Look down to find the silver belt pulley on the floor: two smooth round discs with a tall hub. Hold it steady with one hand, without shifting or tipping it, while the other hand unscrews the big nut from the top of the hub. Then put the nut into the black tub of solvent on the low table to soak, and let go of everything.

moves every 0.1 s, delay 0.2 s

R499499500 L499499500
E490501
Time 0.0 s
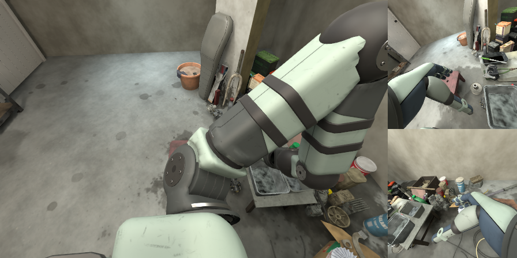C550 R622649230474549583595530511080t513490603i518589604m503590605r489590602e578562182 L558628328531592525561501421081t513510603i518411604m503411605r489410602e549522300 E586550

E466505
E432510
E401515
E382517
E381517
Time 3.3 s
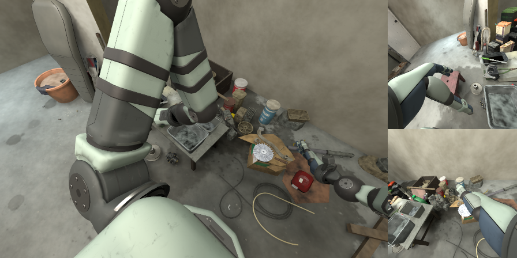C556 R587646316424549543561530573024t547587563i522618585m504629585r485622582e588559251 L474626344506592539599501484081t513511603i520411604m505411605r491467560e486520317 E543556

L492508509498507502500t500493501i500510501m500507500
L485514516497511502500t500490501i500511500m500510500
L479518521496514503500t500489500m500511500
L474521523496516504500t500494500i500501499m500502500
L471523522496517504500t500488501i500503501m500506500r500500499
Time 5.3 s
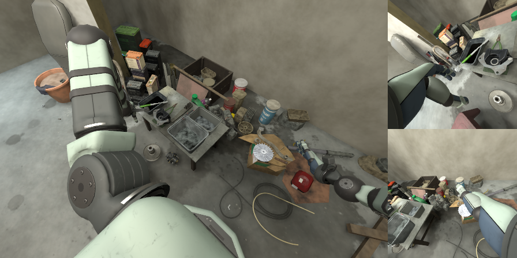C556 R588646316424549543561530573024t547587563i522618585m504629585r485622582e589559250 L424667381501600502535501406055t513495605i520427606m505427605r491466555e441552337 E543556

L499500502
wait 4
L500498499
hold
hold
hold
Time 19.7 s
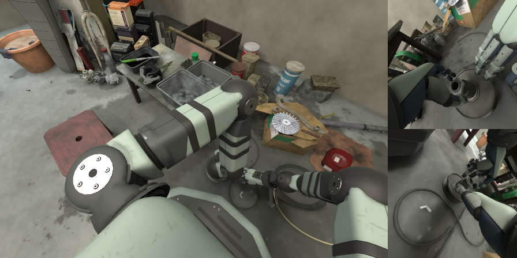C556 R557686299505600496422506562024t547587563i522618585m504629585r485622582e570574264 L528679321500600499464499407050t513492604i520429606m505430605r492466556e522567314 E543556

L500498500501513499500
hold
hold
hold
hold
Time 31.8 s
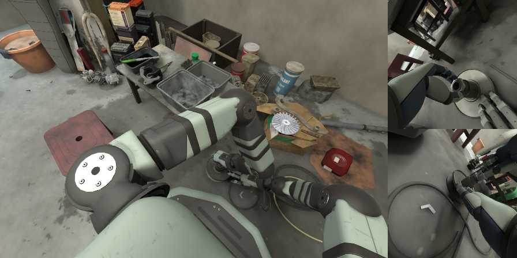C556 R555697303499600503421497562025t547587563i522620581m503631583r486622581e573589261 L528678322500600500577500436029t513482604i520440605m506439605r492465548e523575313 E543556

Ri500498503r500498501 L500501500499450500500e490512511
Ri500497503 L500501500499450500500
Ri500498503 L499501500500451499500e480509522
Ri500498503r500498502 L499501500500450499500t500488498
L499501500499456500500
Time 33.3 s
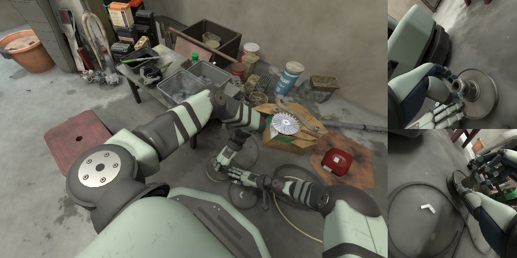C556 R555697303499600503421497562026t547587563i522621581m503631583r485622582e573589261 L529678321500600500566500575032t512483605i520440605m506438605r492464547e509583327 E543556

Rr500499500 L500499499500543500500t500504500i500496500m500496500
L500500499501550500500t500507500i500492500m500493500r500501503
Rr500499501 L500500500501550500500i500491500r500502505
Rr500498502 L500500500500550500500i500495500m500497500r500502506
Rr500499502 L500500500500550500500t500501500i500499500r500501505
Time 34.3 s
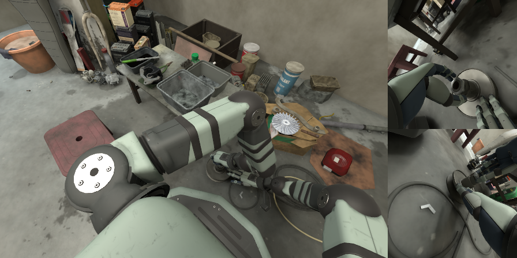C556 R555697303499600503421497562026t547587563i522620581m503631583r485622581e573589261 L528678321500600500573500432047t512490605i520431605m506431605r492466555e526571308 E543556

Ri500498503r500498502 L500501499500550500500e494500510
Ri500497503r500498503 L501500500501550499500
L501500500500548499500
Ri500497503 L500500500500543499500
Rr500498502 L500500500500540500500
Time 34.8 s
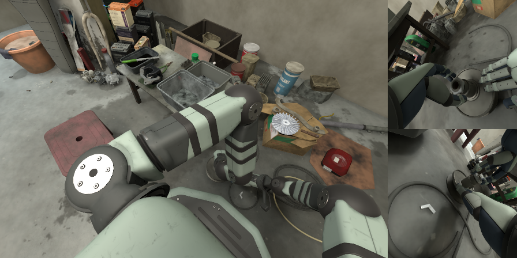C556 R555697303499600503421497562026t547587563i522621581m503631583r485622582e573589261 L529679321499600499488499401047t512490605i520431605m506431605r492466556e524569311 E543556

Ri500497504 L500500500500536500500
Rm498469523 L500500501500532499500t501495500i500502500m500502500r500500499e492489508
L500499501500529499500t500498500r500499500e489493512
L501499501500526500500t500498500i500501500m500501500r500499500e486497516
Ri500497503 L502499501500515500500i500501500m500501500r500500501
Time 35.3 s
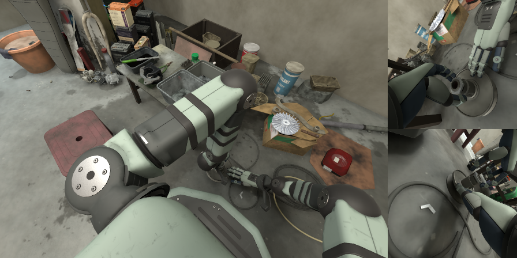C556 R555697303499600503421497562026t547587563i522621581m503631583r485622582e573589261 L528679321499600500428499431044t512489605i520431605m506432605r492466555e521563315 E543556

L501500500499504499500t500496500i500504500m500504500
L501500499499499499500i500508500m500505500r500501500
L500501499500497500500t500496500m500505500
Rm498469523 L500501500500497500500t500496500i500505500m500505500
L500500500500497500500t500496500i500500499m500505500
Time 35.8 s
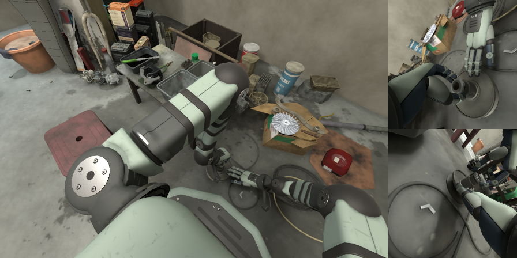C556 R555697303499600503421497562026t547587563i522620581m503631583r485622582e573589261 L529678321500600500417500444035t513485605i520437606m506437605r492466556e517562319 E543556

L500500500500497500500t500496500
L499501499499495500500t500497499i500503499m500501499
L499501499499487501500t501492498i499507499m500503498r500499498e504500496
L499501499499478501500t501488497i499508499m499506497r500500497e510506489
L500501499500473500500m499508498
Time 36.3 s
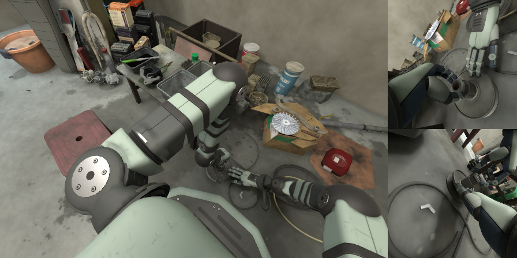C556 R555697303499600503421497562026t547587563i522620581m504631583r485622582e573589261 L529678321500600499423499437031t512482605i520438605m506439605r492466555e517562320 E543556

L500501499500470500500t502490498r500500498e505515496
L500500500500463500500r500500498
L499500500500455500500r500500498e512518488
L499501499500449501500r500500498
L499501499500445501500
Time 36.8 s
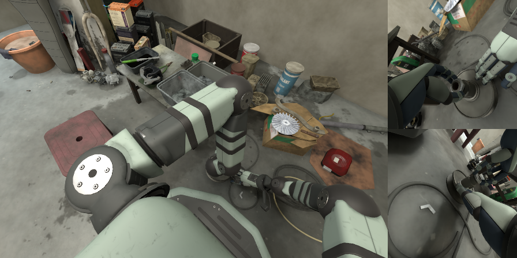C556 R555697303499600503421497562026t547587563i522620581m504631583r485622582e573589261 L529679321500600499470499405029t512481604i520439605m505439605r492466552e520567317 E543556

Ri501497503m499469523 L500501499500443500500r500500498e504510494
L499501499500444500500
L499501499499444500500e502509498
L499501499499445500500m500506498r500499498e501508499
Ri500497503 L500500499499444500500e498510503
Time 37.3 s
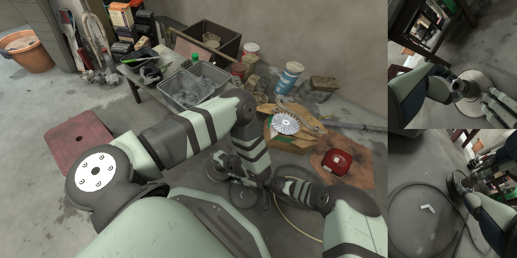C556 R555697303499600503422497562026t547587563i523620581m504631583r485622582e573589261 L528678322501600500566500425029t513482604i520439605m505440605r492466549e523574313 E543556

L500501499499444500500e494510506
Rm498469523 L500501499499445500500
L500501500499445500500t500489497r500499499e483512517
L499501500499444499500
L499501500499445499500
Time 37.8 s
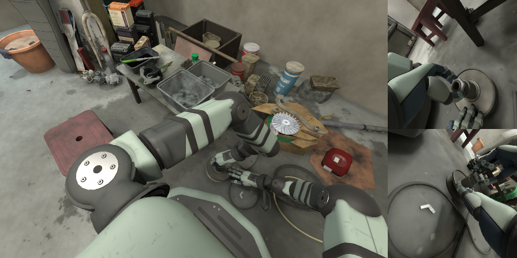C556 R555697303499600503422497562025t547587563i523620581m504630584r485622582e573589261 L529678321500600501598499519029t513482604i520440605m506440605r492465547e521578315 E543556

L500500500499461500500
Ri499498504
Rr500499501 L500500500500497500500
hold
Lt501489499i500505500m500505499
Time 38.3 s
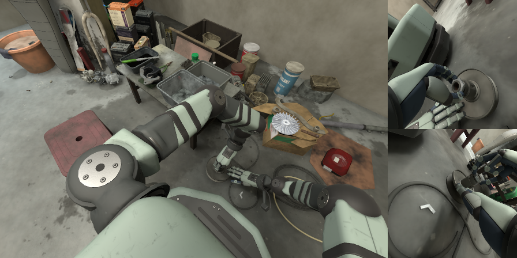C556 R555697303499600503422497562026t547587563i523621581m504630584r485622582e573589261 L529678321500600500565500576029t512482604i520440605m506440605r492464546e509583327 E543556

Ri500496505 L500500500500501499500t501495500i500502500m500502500
L500500500500502500500t500501500i500500499m499500500
Ri500495505 L500501500500503500500i500500499m500499500
Ri499494506m498469523 L500501500500504500500i500499500
Ri500497502 L500500500500517500500t500501500m500499500
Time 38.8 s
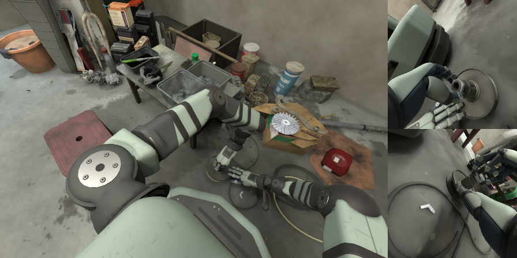C556 R555697303499600503422497562025t547587563i522620582m504630584r485622582e573589261 L529678321500600500566500575031t512483604i520439605m505439605r492464546e509583327 E543556

L500500499500536500500t500502500i500498501m500498500
Ri500499501r500499501 L500500499500547500500t500506500i499495500m500494500r500501501
Ri500499501 L500500500501550500500t500507500i500493500m500493500r500501504
Ri500499500 L500500500501549500500t500507500i500495500
Ri500499500 L500500499500550500500t500503500r500501505
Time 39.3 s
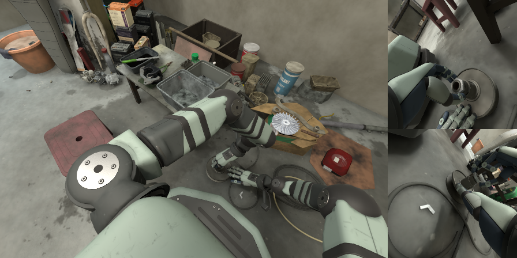C556 R554697303498600503422496562025t547587563i522620583m504630584r485621582e573589261 L529678321501600500596499529039t512487604i520435605m506435605r492465547e518580319 E543556

Ri500499500 L500500500501549500500t501500500r500501505
Ri500499499 L500500500501549500500r500501505
Ri500499499r500500501 L500500499500549500500e508487489
Ri500499499 L500500499500549500500e502493496
Ri500499498 L500500500501549500500e496499507
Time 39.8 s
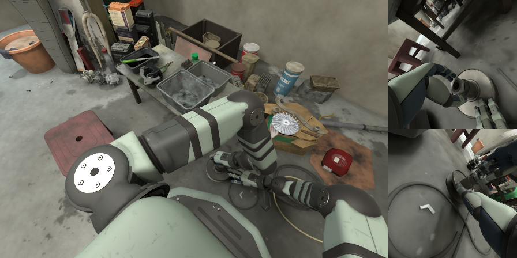C556 R555697303498600504421497562025t547587563i522620583m504630584r485621582e573589261 L528678322500600499580499440047t513491604i520431605m505431605r492466555e526572309 E543556

Ri500500497r500498502 L500500500501549500500e495500508
Ri500498499r500497503 L501500500500550500500
Ri500500497 L501500500500550500500
Ri500501500r500499500 L500500500500547499500
Ri500501501r500500499 L500501500500544499500
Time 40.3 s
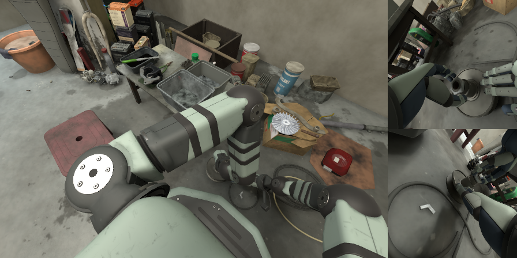C556 R555697303499600504422497562025t547587563i522619580m504630584r485621582e573589261 L529678321499600499499499400047t513491604i520431605m505431605r492466555e525569310 E543556

Ri500500503 L500500500500539499500t500497500i500502500m500503500
Ri500498503r500499501 L500500500500534500500t500495500m500502500
Ri500499501r500501500 L500499501500529500500t500499500i500501500m500501500e489492512
Ri500499501 L501499501500528500500t500498500i500501500m500501500e485497517
Ri500499502r500499501 L501499501500519499500t499500500e488500514
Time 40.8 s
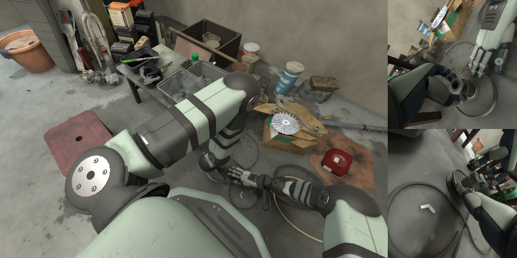C556 R555697303499600503422497562026t547587563i522621581m504631584r485622581e573589261 L528679321498600500432499427042t513488604i520433605m505433605r492466555e522563314 E543556

Ri500499502r500499501 L502499500500507499500t500497500i500504500m500504500
Rm497468523r500500499 L501501499499499500500t500496500i500505500m500505500
Rr500499501 L501501499499497500500t500496500i500505500m500505500
L500501500499497500500t500496500i500505500m500505500
Rr500499501 L500500500500497500500t500497500i500501500m500505500
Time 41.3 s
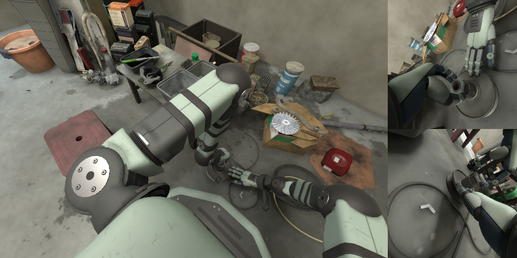C556 R555697303499600503422497562026t547587563i522621581m504631583r485622581e573589261 L529678321499600500419499442036t513485604i520437605m505437605r492466555e518561319 E543556

L500501500500497500500t500496500
L499502500500497500500t500497500i500503500m500501500
Rm498469523r500499501 L499502499499490500500t500493499i499506499m500503499r500500498e502504498
Rr500499502 L499502499499480500500t501492499e508505492
L499501499500474500500t501491498i499507498m500505498r500500497e510510490
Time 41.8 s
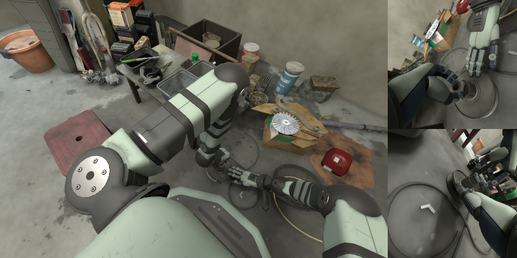C556 R555697303499600503421497562026t547587563i522621581m503631583r485622581e573589261 L529678321499600500423499436031t513483604i520438606m505440606r492466555e517562319 E543556

L499501499500471501500t502490498m499506498
Ri500498502r500499501 L500501499500464501500i499508499m499507498r500500498
Rr500499501 L499501500500454500500r500500498
L499501500500448500500m500507498r500500498
L499501499500446500500m500506498r500500498
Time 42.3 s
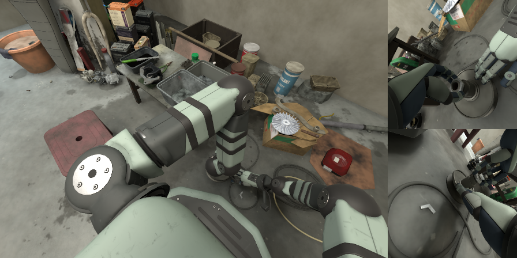C556 R555697303499600503421497562026t547587563i522621581m503630584r485622582e573589261 L529678321499600499469499405029t512481604i520438605m505440605r492466552e521567316 E543556

L499501499500446500500e505509493
L500501499499446500500t501489498i499507498r500500498
L500501499499446501500t501491498i499506498m500505498r500499498e502509497
L500501499499445500500t501489498
Ri501498503 L499501499499447500500e498509502
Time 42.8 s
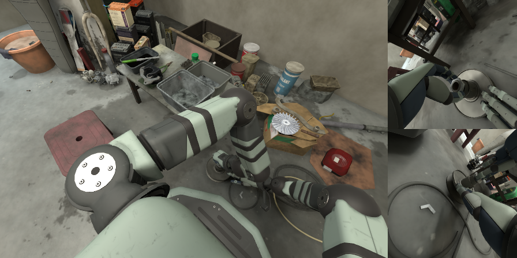C556 R555697303499600503422497562026t547587563i522621581m503631584r485622582e573589261 L529678322501600500564499423029t513482604i520439605m505440605r492466549e523573313 E543556

Rm499469523 L499501499499447500500r500499499
L500501499499446500500t501490498m499505499e493509508
Ri501499501 L500501499499447500500t501493499i500504500m499504500
Ri500498502 L500500500499463500500t501491498i500505499m499504499r500499499
L499500500500485500500t501490498m500505498
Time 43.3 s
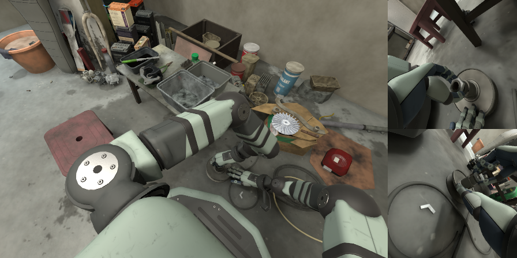C556 R555697303499600503422497562026t547587563i523621581m504630584r485622582e573589261 L529679321501600500599499514029t513482604i520439605m505440605r492465547e521578315 E543556

Ri500499501 L499501500500497500500m500505498
Ri500498502 Lt500493499i500504500m500503499
hold
L500500500500494500500
L500500500500484500500t501491498i499505499m500504499
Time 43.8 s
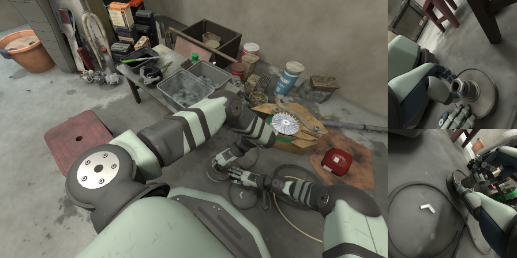C556 R555697303499600503422497562026t547587563i523621581m504631584r485622582e573589261 L528679321501600500593500537030t513482604i520439605m505440605r492464547e518581319 E543556

Rm498469523 L500500500500484500500t501492498i499504499m500503499
L500498500e496495503
L500495500t501493499
L500494500
L499496500
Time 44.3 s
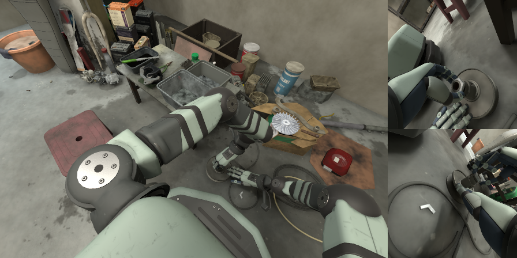C556 R555697303499600503422497562026t547587563i523621581m504630584r485622582e573589261 L529678321500600500585499553030t513482604i520439605m505440605r492464547e515581321 E543556

Ri500497503
hold
Rr501498500
hold
L500500500
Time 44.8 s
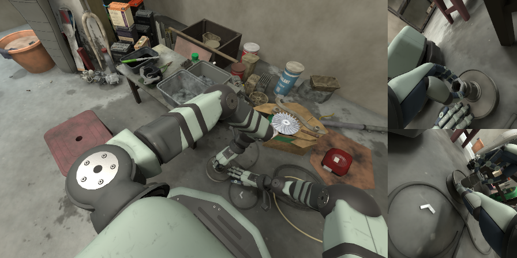C556 R555697303499600503422497562026t547587563i523620581m504630584r485622582e573589261 L528676321500600500585499553030t513483604i520439605m505440605r492464547e515579322 E543556

Rr500498501 L500498500
L500493500
Rr500500501 L500486500
Ri500497504r500499502 L501478500500502500500
R504512493r499500501 L501469501500505501500e502471498
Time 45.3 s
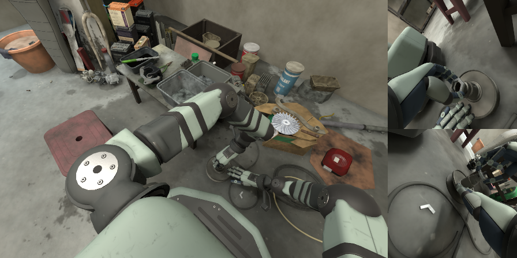C556 R555697303499600503422497562025t547587563i523620581m504630584r486620581e573589261 L529674321500600500585499553030t513483604i520439605m505440605r492464547e515578322 E543556

R506507492i500497503r499499502e495496504 L501459502500508502500
R508501491r500499502e501488503 L500452504501510502500e504456491
R513494489r500499502e506482501 L499449506501511502500e503454487
R516489487i500500501r500501499e509480499 L497449508501511502500e502458485
R517488487i500502498m500473517e511480497 L496450510500512502500e501457480
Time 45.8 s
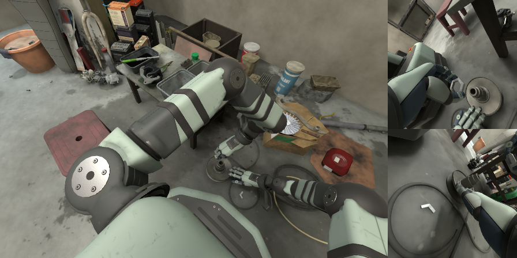C556 R556695301500600501422500562022t547587563i522618584m502627588r485620583e574586261 L529653323499600501591501541030t513483604i520439605m505440605r492464547e515560321 E543556

R515486490i500502498m501497502e511482495 L494451512500512503500e502459475
R516484491i500502497m502519488r500501499e511483495 L492451516501513503500e501463474
R516485490i500502497m502523485 L491453519501514502500
R517486489m501516488 L489456522501514502500
R517486489m500508493 L486458525501515503500
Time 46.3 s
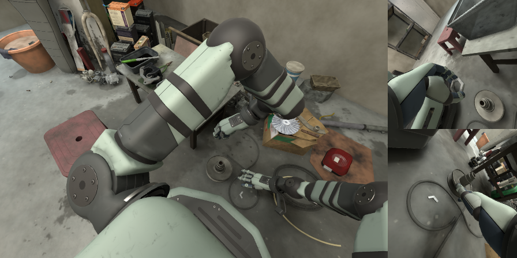C556 R565688295505600497422506562016t547587563i522618584m503613600r485621582e581576258 L526627330495600503598504519030t513483604i520439605m505440605r492464547e514537310 E543556

R517488489m500507493 L483461528502515503500
R518488489 L482464530502516503500
R518488490 L480469533501516503500
R517488491 L477472535501516503500
R516488492 L475476538502516503500
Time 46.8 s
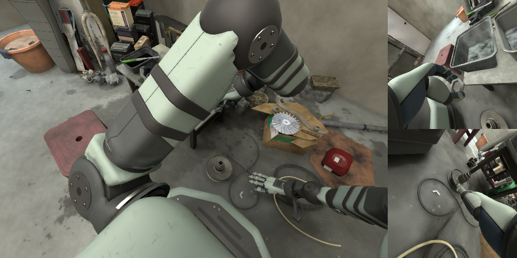C556 R574681289505600496422506562023t547587563i522618584m504628587r485622581e586569254 L517606345492599507599509491030t513483604i520439605m505440605r492464547e511524299 E543556

R513490493 L474480539502516503500t500491498
R510492495 L473484540502516503500t500490498i500505499m500504499
R507494497 L472487540502516502500t500488498i500506499m500505499
R503497499 L472490540501515502500
L471493540501515502500t501488498i499507499m500506499
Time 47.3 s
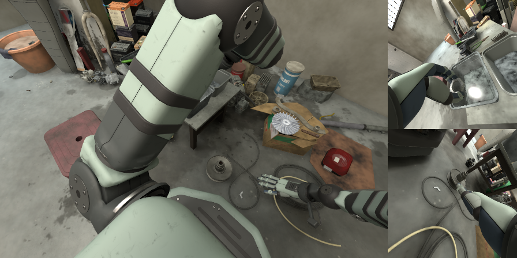C556 R582676286505600496422506562024t547587563i522618584m504629586r485622581e589564251 L504595366489599512591514462030t512482604i520439605m505440605r492464547e504517299 E543556

L470496540502515502500
L469498541502515502500
L469500540502514502500
L469502539502514502500
L469503539502514502500
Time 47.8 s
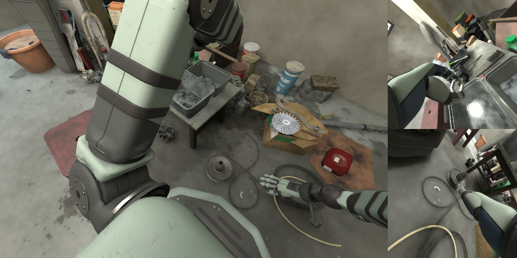C556 R582676285505600496422506562024t547587563i522618584m504629586r485622581e589563251 L488592389489598516577518438029t512482604i520440605m506440605r492464547e494515307 E543556

L468505539502514502500
L467506539503514502500
L466507538502514502500
L467509537502514502500t502487497m499506498
L466510537502515502500
